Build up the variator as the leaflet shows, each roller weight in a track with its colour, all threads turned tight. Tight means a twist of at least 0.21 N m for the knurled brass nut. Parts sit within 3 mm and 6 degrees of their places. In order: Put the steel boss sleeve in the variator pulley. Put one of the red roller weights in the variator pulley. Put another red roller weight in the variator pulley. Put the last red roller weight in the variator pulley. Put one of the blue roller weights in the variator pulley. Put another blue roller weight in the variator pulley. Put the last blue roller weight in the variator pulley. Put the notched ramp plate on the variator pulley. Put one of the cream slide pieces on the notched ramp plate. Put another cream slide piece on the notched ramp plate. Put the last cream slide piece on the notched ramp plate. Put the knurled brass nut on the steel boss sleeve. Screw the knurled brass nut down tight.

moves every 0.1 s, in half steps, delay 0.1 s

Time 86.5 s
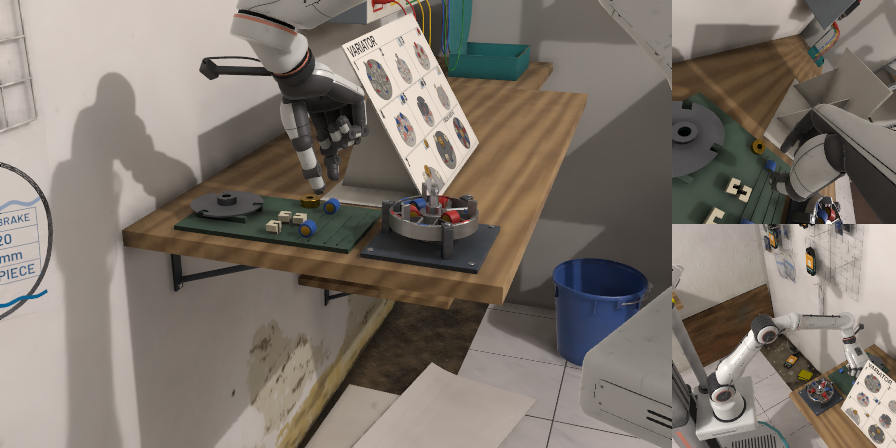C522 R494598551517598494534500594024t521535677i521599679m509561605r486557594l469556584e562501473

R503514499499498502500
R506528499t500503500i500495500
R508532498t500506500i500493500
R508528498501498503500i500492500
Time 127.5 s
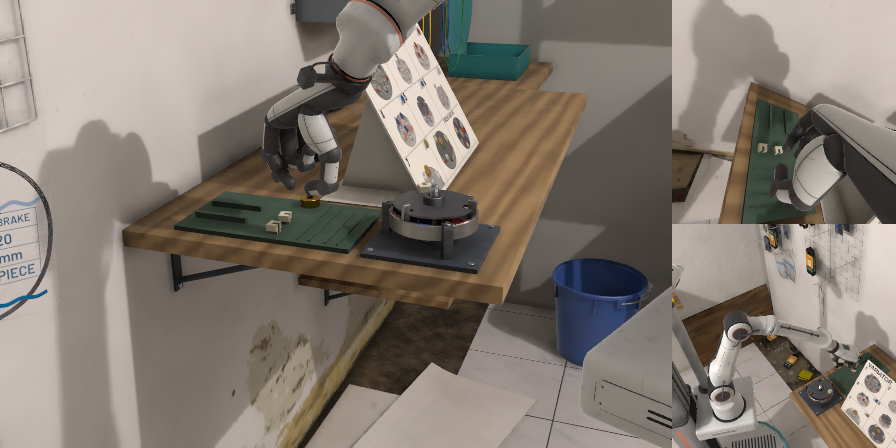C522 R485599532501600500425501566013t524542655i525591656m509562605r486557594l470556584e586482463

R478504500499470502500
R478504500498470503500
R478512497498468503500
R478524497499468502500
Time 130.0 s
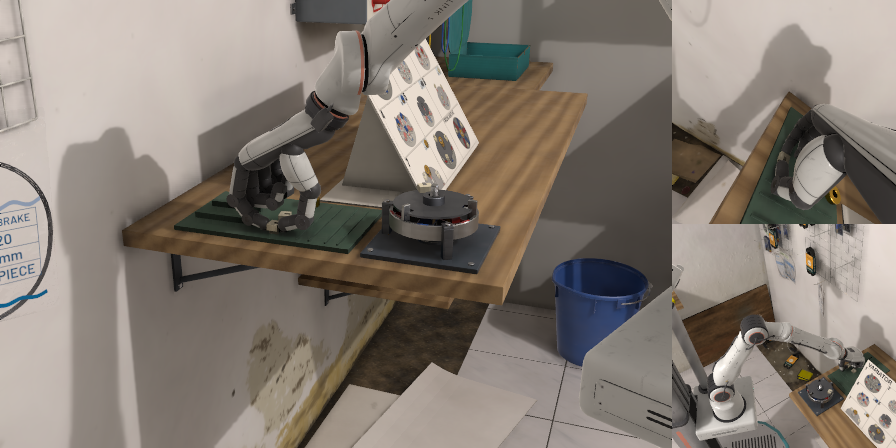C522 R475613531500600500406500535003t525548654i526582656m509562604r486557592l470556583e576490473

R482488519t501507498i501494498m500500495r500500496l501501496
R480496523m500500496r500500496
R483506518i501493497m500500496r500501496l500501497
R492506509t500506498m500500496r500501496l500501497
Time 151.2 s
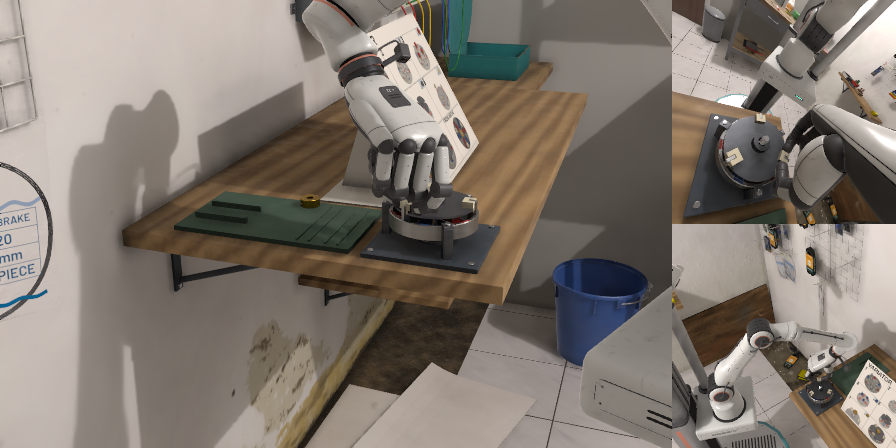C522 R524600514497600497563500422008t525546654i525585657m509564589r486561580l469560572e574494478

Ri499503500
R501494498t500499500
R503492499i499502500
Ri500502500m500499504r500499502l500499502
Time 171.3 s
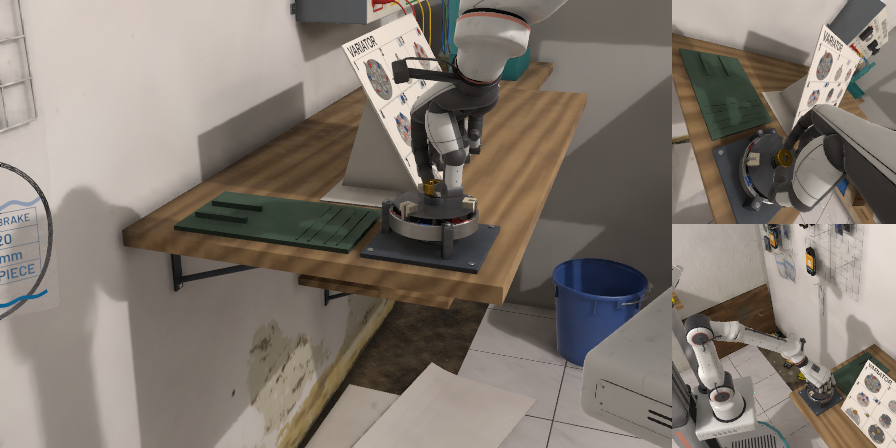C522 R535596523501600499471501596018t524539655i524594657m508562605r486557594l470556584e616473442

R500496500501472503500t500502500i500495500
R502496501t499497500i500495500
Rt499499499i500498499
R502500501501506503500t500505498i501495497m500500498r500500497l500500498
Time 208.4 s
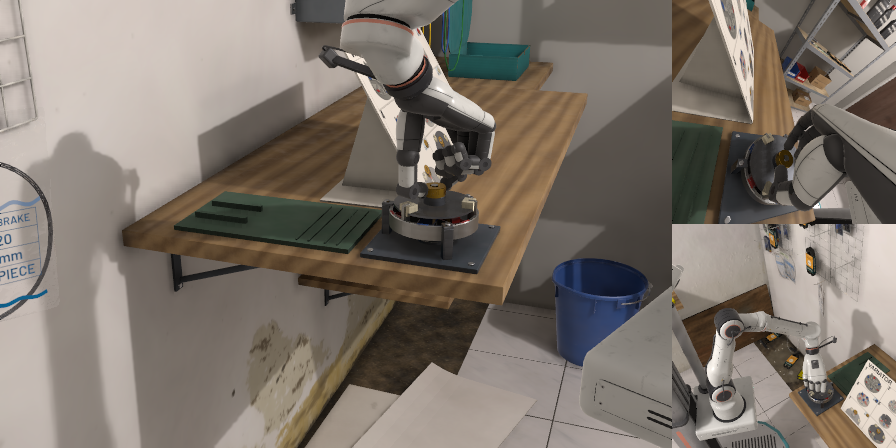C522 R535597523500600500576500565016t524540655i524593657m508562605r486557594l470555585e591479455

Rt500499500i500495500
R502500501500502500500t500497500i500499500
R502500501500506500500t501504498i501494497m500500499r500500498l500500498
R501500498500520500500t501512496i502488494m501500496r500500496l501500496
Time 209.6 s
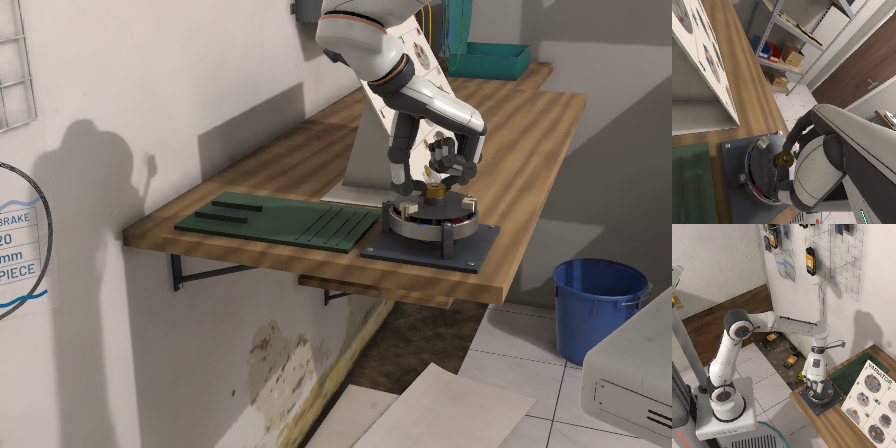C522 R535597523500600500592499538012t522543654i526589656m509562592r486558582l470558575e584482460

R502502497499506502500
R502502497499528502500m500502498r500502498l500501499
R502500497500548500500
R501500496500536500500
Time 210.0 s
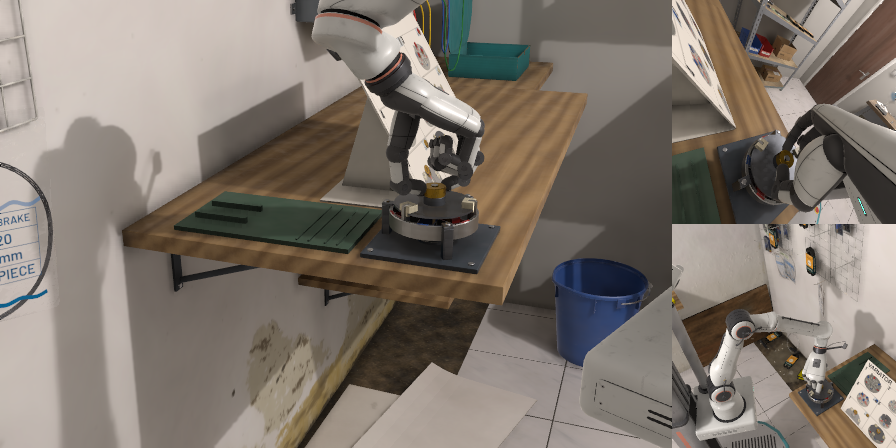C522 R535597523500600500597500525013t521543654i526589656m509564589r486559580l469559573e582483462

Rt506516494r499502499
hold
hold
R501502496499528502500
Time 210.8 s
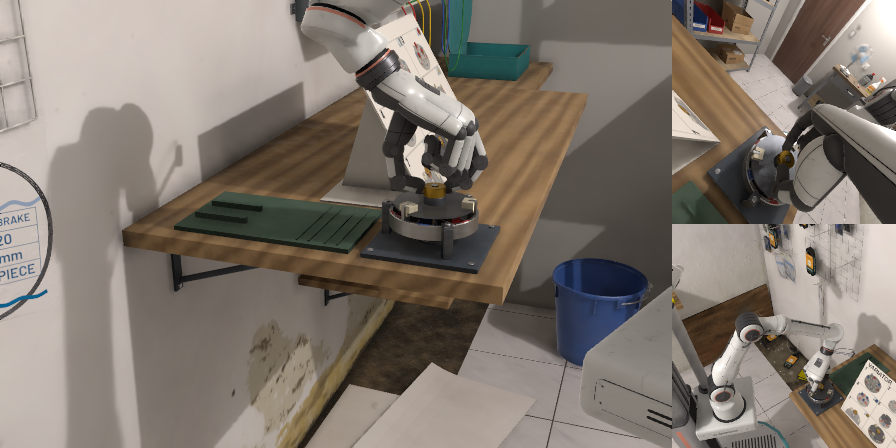C522 R535597524501600501600499491013t522543654i527589656m509564589r485561579l469559572e578488468

R500502493499528502500
R500502493499552502500
R498502492499540502500
hold
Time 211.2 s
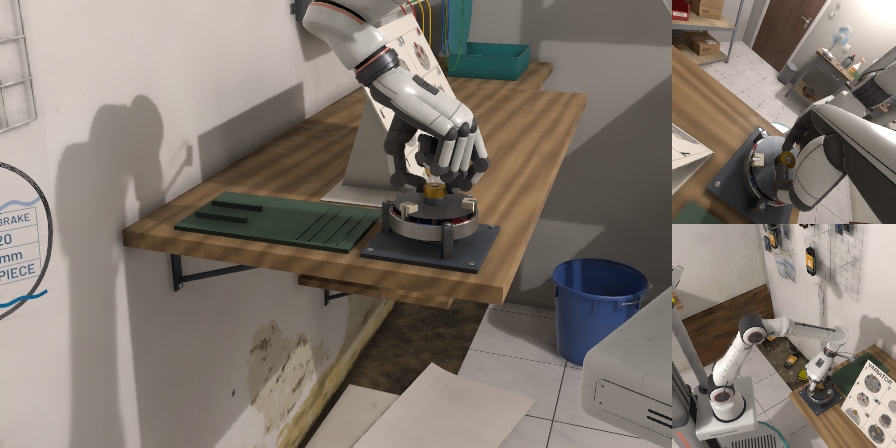C522 R535597524500600500595500469012t524543654i527588656m509564589r485561579l469559572e577490472

hold
Rt504512495i500488495
Rt501504498i500496498
R496500488500500500500t500499500i500501500
Rt499498500
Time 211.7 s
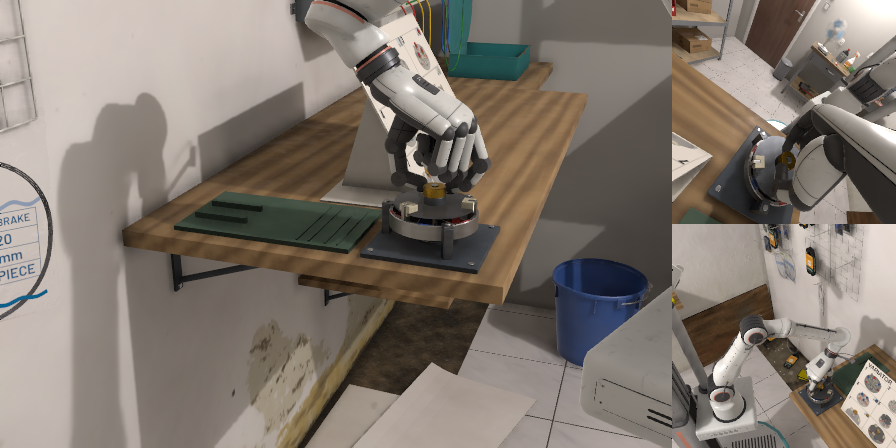C522 R535597524500600500595500467012t524543654i527588656m509564589r485561579l469559572e577490473

Rt498498500i500502500
R499494497t499498500i500501500
R501470498t499495500i499506500m500499502r500499502l500499502
R503444499t498490503i497512501m500499508r500500505l500500504
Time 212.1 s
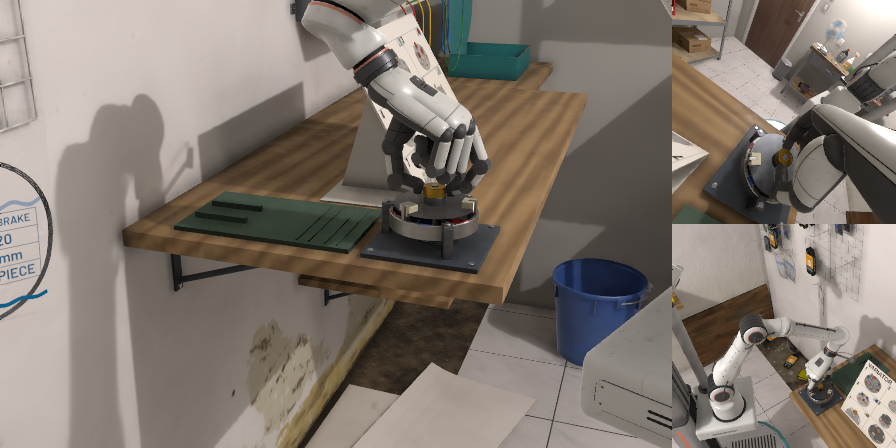C522 R534597522500600500595500467017t524540654i527592657m509564589r485561579l469559572e576490472

R510426492500502500500t499492502m500497511r500499506l501497507
R516418487i498505501m500499510r500499504l501499504
R523414480i499500501m500500507r501496506l502497505
R529416474m500501504r500497505l501498504
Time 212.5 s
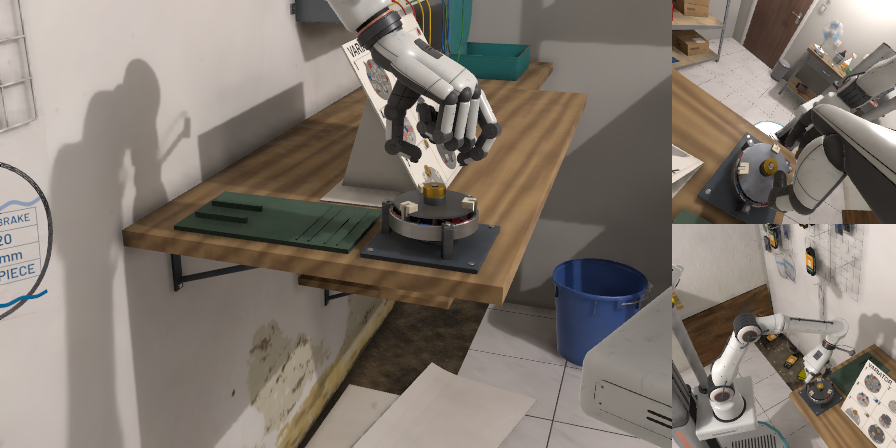C522 R536582521500600500594500467030t522531656i524603658m509561600r486560586l469557579e582486468

R528426476i500499500m500500503r500498505l501499504
R522442481r500500503
R512468489r500500503l500500502
R506490494l500500501
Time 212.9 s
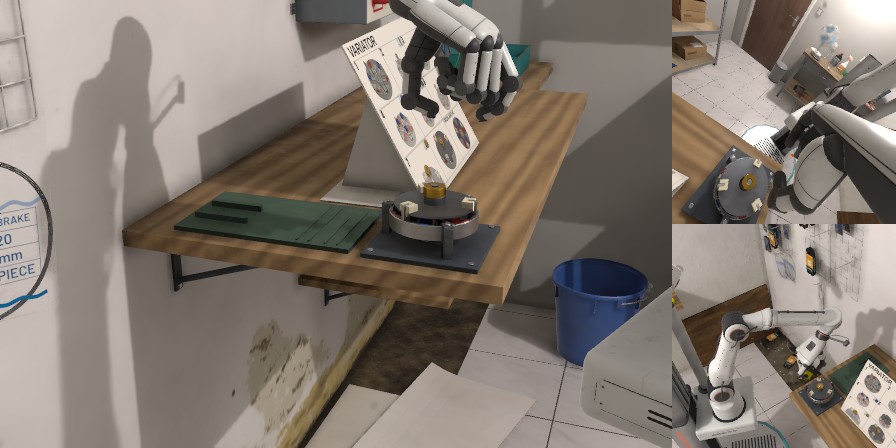C522 R541566516499600500594501467030t522531656i523602658m509562605r486557592l470555583e590480462

hold
hold
hold
hold
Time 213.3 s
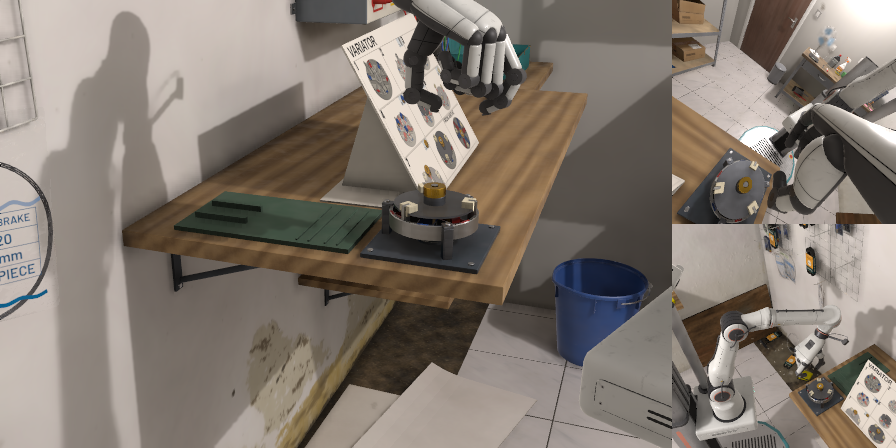C522 R542565516500600500594500466030t522531656i523602658m509562605r486557594l469555585e590480461

hold
hold
hold
hold
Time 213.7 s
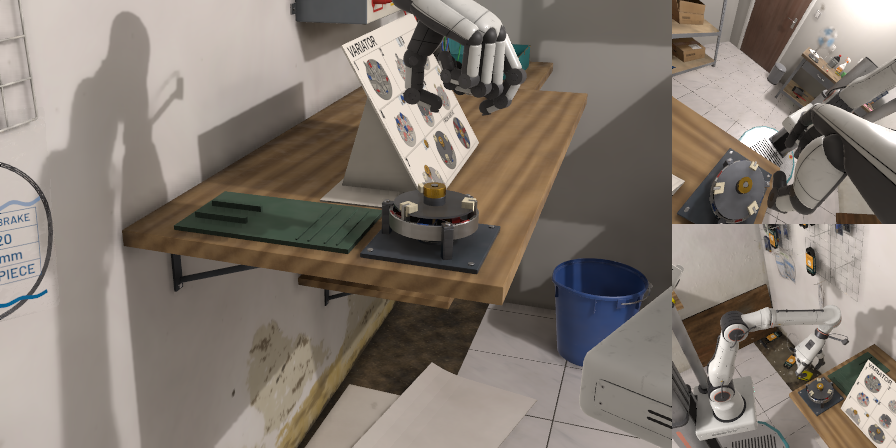C522 R542565516500600500594500467030t522531656i523602658m509562605r486557594l469555585e590480461

hold
hold
hold
hold
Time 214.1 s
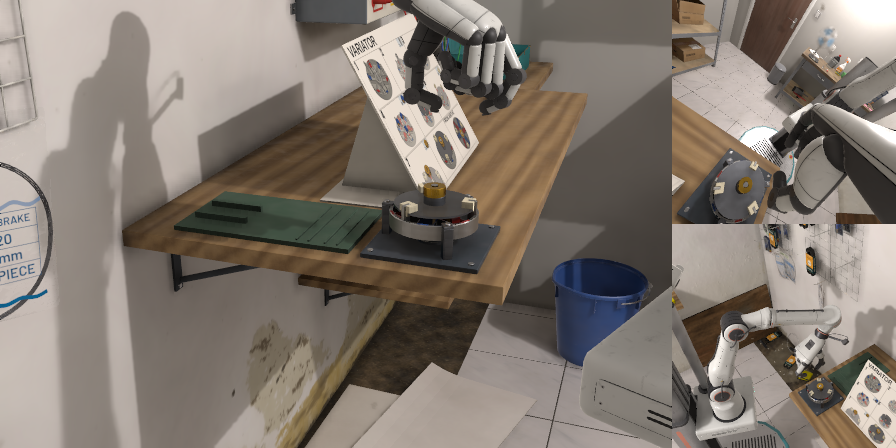C522 R542565516500600500594500467030t522531656i523602658m509562605r486557594l469555585e590480461

done
